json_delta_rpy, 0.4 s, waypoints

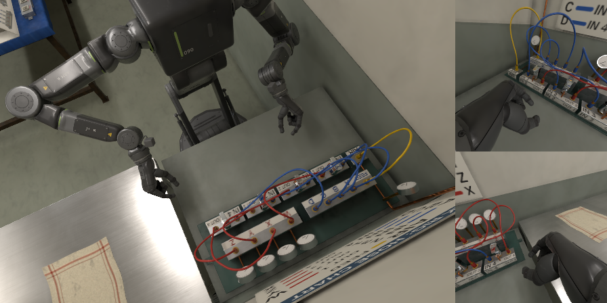R 421 -313 175, 48 50 -72, 72 -69 1, 12, tips 16 28 124, 15 67 126, 7 43 74, -10 41 66, -21 39 59. L 422 158 125, 50 -48 -72, -69 -72 0, 13, tips 15 -28 124, 15 -67 125, 6 -44 74, -10 -40 66, -21 -39 60. Base. Camera 738 -214 1076, -35 13 -93, 49 87 -7

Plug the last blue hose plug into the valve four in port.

{"right": {"position": {"x": 0.1, "y": -0.4, "z": -0.2}, "rotation": {"roll": -0.1, "pitch": -0.3, "yaw": 0.4}, "thumb": {"thumb_x": 0.7, "thumb_y": 0.7, "thumb_z": -0.6}, "index": {"index_x": 0.1, "index_y": 0.6, "index_z": -0.2}, "middle": {"middle_x": -0.1, "middle_y": 0.2, "middle_z": -0.7}, "ring": {"ring_x": 0.0, "ring_y": 0.0, "ring_z": -0.7}, "little": {"little_x": 0.2, "little_y": 0.0, "little_z": 0.1}}, "left": {"position": {"x": 1.0, "y": -0.4, "z": -1.0}, "rotation": {"roll": 0.7, "pitch": -0.6, "yaw": 0.0}, "grip": 0.14, "thumb": {"thumb_x": 1.2, "thumb_y": 0.4, "thumb_z": 0.0}, "index": {"index_x": -0.3, "index_y": -0.2, "index_z": -0.3}, "middle": {"middle_x": -0.2, "middle_y": -0.2, "middle_z": 0.3}, "ring": {"ring_x": -0.1, "ring_y": -0.1, "ring_z": -1.0}, "little": {"little_x": -0.5, "little_y": 0.0, "little_z": -0.7}}}
